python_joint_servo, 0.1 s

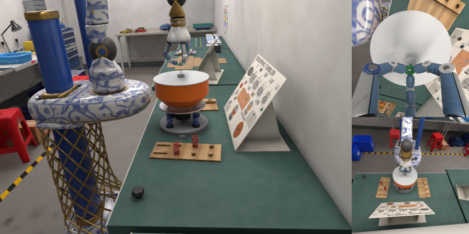R joints -14 -1 -16 126 0 55 4, 374 -14 272, 0 0 -100, 99 -10 0, 17, tips 0 -18 132, 14 8 133, -14 8 132. Torso joints 582. Base. Camera 449 -1065 506, -9 91 -40, 100 7 -6
arm.servo_j([-0.243, -0.024, -0.285, 2.206, -0.005, 0.957, 0.066])
arm.gripper.move(0.017)
arm.move_thumb(0.000, -0.018, 0.132)
arm.move_index(0.014, 0.008, 0.133)
arm.move_middle(-0.014, 0.008, 0.132)
torso.move(0.582)
base.move(0.000, 0.000, 0.000)

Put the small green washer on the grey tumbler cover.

arm.servo_j([-0.243, -0.017, -0.285, 2.206, -0.003, 0.951, 0.064])
arm.gripper.move(0.003)
arm.move_thumb(0.000, -0.014, 0.130)
arm.move_index(0.010, 0.005, 0.130)
arm.move_middle(-0.011, 0.006, 0.130)
